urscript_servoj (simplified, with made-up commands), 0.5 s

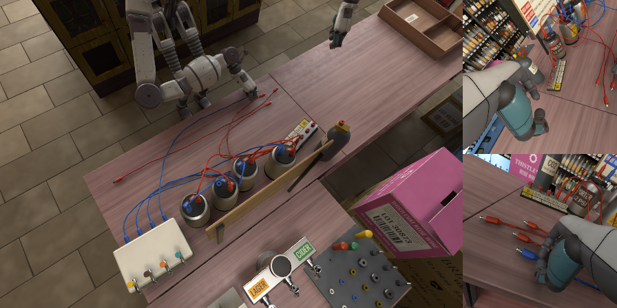R joints 87 30 -88 125 14 -90 96, 597 68 2, 14 14 -98, 99 -5 14, 0, tips 24 45 134, 28 66 136, 9 54 93. L joints 147 70 -109 98 110 -60 -16, 738 385 323, 0 0 -100, -75 66 0, 11, tips 24 -36 133, 26 -80 135, 9 -55 93. Torso joints 414. Base. Camera 1218 -566 1184, -31 27 -91, 58 81 4
right: servoj([1.5184, 0.5296, -1.5299, 2.1846, 0.2407, -1.5736, 1.6819])
right: rq_move(255)
right: set_thumb([0.024, 0.045, 0.134])
right: set_index([0.028, 0.066, 0.136])
right: set_middle([0.009, 0.054, 0.093])
left: servoj([2.5608, 1.2135, -1.9055, 1.7106, 1.9206, -1.0398, -0.2871])
left: rq_move(232)
left: set_thumb([0.024, -0.036, 0.133])
left: set_index([0.026, -0.080, 0.135])
left: set_middle([0.009, -0.055, 0.093])
set_torso([0.414])
set_base([0.000, 0.000, 0.0000])

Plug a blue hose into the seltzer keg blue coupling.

right: servoj([1.5377, 0.5312, -1.5107, 2.2107, 0.2628, -1.6035, 1.6719])
right: set_thumb([0.026, 0.060, 0.127])
right: set_index([0.031, 0.052, 0.128])
right: set_middle([0.009, 0.053, 0.089])
left: set_middle([0.008, -0.055, 0.092])
set_base([0.000, 0.000, 0.0001])
